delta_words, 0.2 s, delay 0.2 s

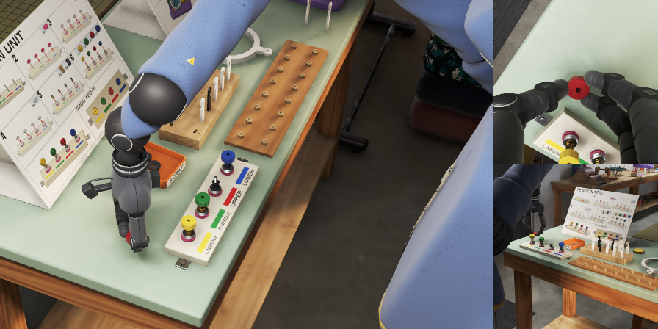R -142 1162 1012, 0 100 0, -29 0 96, 15, tips 0 -19 176, 15 19 178, -15 17 178. Base. Camera 2071, 4 69 72, 100 -6 0

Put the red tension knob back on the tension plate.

R right 6 up 59 away 6 ccw 2 close 14t500509497i500492497m500493498 B500500500
